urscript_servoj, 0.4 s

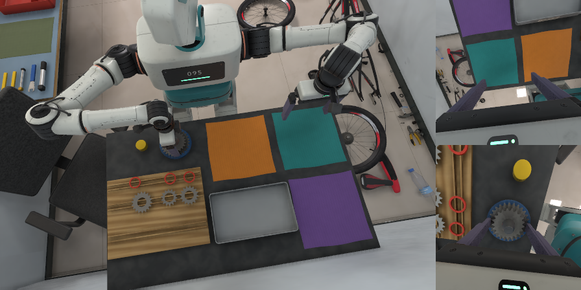R joints 111 39 -99 134 -76 82 3, 291 -123 35, 0 0 -100, -100 0 0, 100. L joints 139 69 -102 112 -60 115 -132, 329 339 217, 0 0 -100, 0 -100 0, 128. Torso joints 301. Base. Camera 635 23 939, -32 2 -95, 15 99 -3
servoj([1.9288, 0.6816, -1.7316, 2.3467, -1.3225, 1.4274, 0.0500]) # right
rq_move(56) # right
servoj([2.4319, 1.2124, -1.7735, 1.9509, -1.0412, 2.0100, -2.3126]) # left
rq_move(0) # left
set_torso([0.301])
set_base([0.000, 0.000, 0.0000])

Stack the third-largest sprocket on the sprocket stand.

servoj([1.9376, 0.6834, -1.7210, 2.3442, -1.3063, 1.4350, 0.0470]) # right
